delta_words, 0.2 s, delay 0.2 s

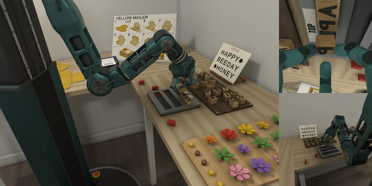R 138 404 761, 2 91 42, -98 -8 21, 26, tips 0 -23 152, 20 12 153, -15 9 150. Base. Camera 1317, -4 49 87, 100 9 0

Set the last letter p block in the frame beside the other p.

R left 2 down 15 near 2 tipaway 0 close 15t500504499i494496498m501500500 B500500500
